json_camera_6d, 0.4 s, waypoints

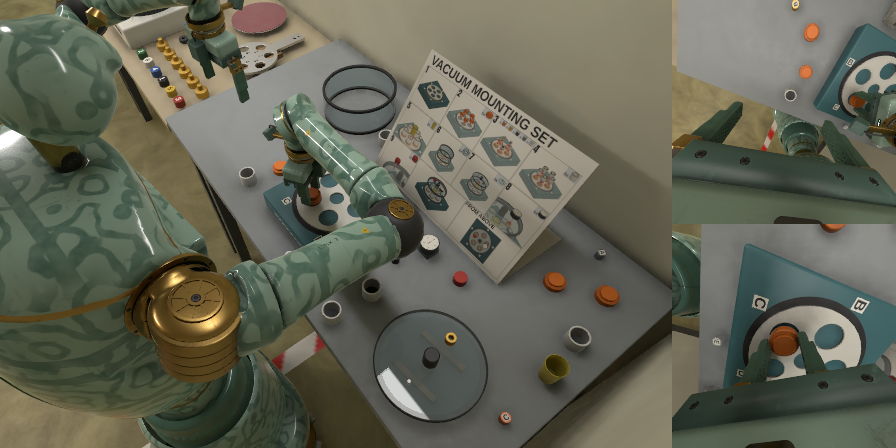R -56 -71 993, 7 58 81, 38 -76 52, 39. L -230 -294 943, 6 58 81, 71 55 -45, 110. Base. Camera 842, -6 -58 -81
{"right": {"position": [-0.056, -0.071, 0.993], "rotation": [-0.922, -0.275, 0.273, 0.382, -0.765, 0.519], "gripper": 0.039}, "left": {"position": [-0.230, -0.294, 0.943], "rotation": [0.706, -0.602, 0.372, 0.705, 0.551, -0.446], "gripper": 0.110}, "base": [0.000, 0.000, 0.000]}

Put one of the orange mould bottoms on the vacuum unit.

{"right": {"position": [-0.056, -0.062, 1.006], "rotation": [-0.922, -0.275, 0.272, 0.381, -0.766, 0.518], "gripper": 0.029}, "left": {"position": [-0.230, -0.294, 0.943], "rotation": [0.706, -0.602, 0.372, 0.705, 0.551, -0.446], "gripper": 0.110}, "base": [0.000, 0.000, 0.000]}
